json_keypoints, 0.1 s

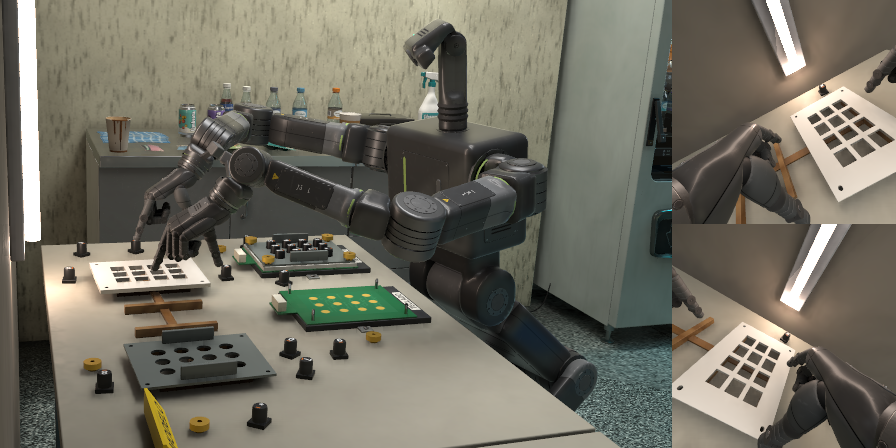R 606 -206 81, 5 21 -98, 98 -21 0, 72, tips 16 -12 123, 15 106 124, 6 44 74, -10 40 66, -21 39 60. L 650 -11 81, -6 -20 -98, -98 22 1, 72, tips 15 12 123, 15 -105 124, 7 -44 75, -10 -40 66, -22 -39 60. Base. Camera 1304 1399 568, -55 -79 -25, -83 56 6
{"right": {"points": [600.0, -231.2, 198.5, 560.7, -196.6, 81.2, 650.4, -216.3, 81.3], "thumb": [15.6, -12.1, 122.9], "index": [15.0, 105.9, 123.5], "middle": [6.1, 43.6, 74.3], "ring": [-10.0, 40.1, 66.0], "little": [-21.0, 39.4, 59.9]}, "left": {"points": [656.2, 12.6, 198.6, 604.7, -1.0, 81.6, 694.3, -21.0, 80.6], "thumb": [15.3, 12.3, 123.0], "index": [15.5, -105.1, 123.9], "middle": [6.6, -43.9, 74.9], "ring": [-10.1, -40.2, 66.3], "little": [-21.6, -39.2, 59.9]}, "base": [0.0, 0.0, 0.000]}

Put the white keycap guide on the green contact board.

{"right": {"points": [634.7, -268.2, 185.7, 596.0, -234.1, 68.1, 685.3, -253.6, 68.6], "thumb": [15.4, -11.7, 122.6], "index": [15.0, 105.8, 123.5], "middle": [6.1, 43.4, 74.8], "ring": [-10.4, 39.9, 66.2], "little": [-21.1, 38.9, 59.8]}, "left": {"points": [689.8, -23.4, 184.9, 639.4, -38.1, 67.6, 729.0, -57.2, 67.3], "thumb": [15.5, 11.6, 122.8], "index": [15.4, -105.2, 124.0], "middle": [6.3, -43.7, 75.1], "ring": [-10.1, -40.2, 66.4], "little": [-20.6, -38.4, 59.9]}, "base": [0.0, 0.1, 0.000]}
